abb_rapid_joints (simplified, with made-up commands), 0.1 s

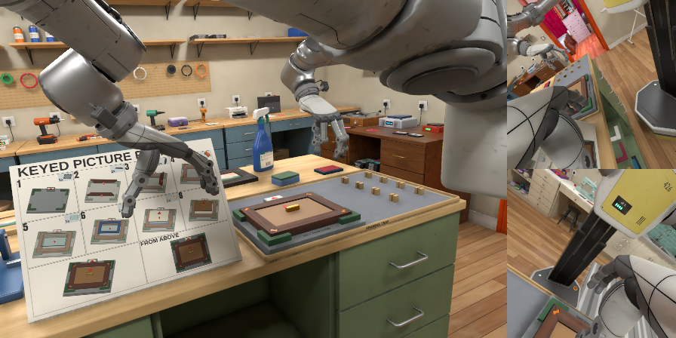R joints 82 49 -72 110 131 -87 -88, 474 -95 1066, -3 1 -100, -96 28 3, 69, tips 12 8 134, 26 94 136, 7 93 135, -11 43 71. L joints 72 100 -79 124 133 -57 -69, 447 365 1068, 0 0 -100, 5 100 0, 104, tips 7 24 126, 25 -126 126, 7 -127 126, -11 -127 123. Torso joints 796. Base. Camera -61 605 1266, 74 -61 -26, -65 -76 -7
T_ROB_R: MoveAbsJ [81.6,49.0,-71.6,109.8,130.5,-87.1,-88.5], v10, fine, tool0;
T_ROB_R: g_MoveTo 68.7;
T_ROB_R: Set_thumb [11.7,8.5,134.1];
T_ROB_R: Set_index [25.8,93.5,135.6];
T_ROB_R: Set_middle [7.1,93.1,135.2];
T_ROB_R: Set_ring [-10.9,43.5,71.1];
T_ROB_L: MoveAbsJ [72.4,99.8,-78.7,123.6,133.4,-56.8,-69.2], v10, fine, tool0;
T_ROB_L: g_MoveTo 103.7;
T_ROB_L: Set_thumb [7.1,23.9,126.2];
T_ROB_L: Set_index [24.9,-126.4,126.4];
T_ROB_L: Set_middle [6.8,-127.0,126.4];
T_ROB_L: Set_ring [-11.5,-127.2,122.5];
Set_torso [795.8];
Set_base [0.0,0.0,0.0];

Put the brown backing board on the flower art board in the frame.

Stop;
